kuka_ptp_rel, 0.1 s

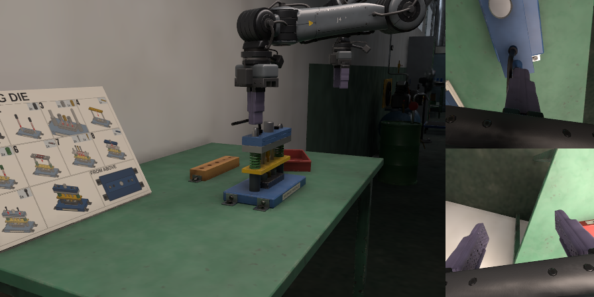R joints 48 73 -84 133 -71 -32 144, 245 -306 1102, 0 0 -100, 0 100 0, 94. L joints 34 4 7 54 31 -89 2, 596 366 1047, -1 0 -100, -66 75 1, 0. Torso joints 713. Base. Camera 646 1361 1160, 3 -98 -18, -100 -3 0

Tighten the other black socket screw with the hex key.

L: PTP_REL {A1 0.92, A2 -1.04, A3 -0.59, A4 -1.36, A5 1.12, A6 0.79, A7 2.04}
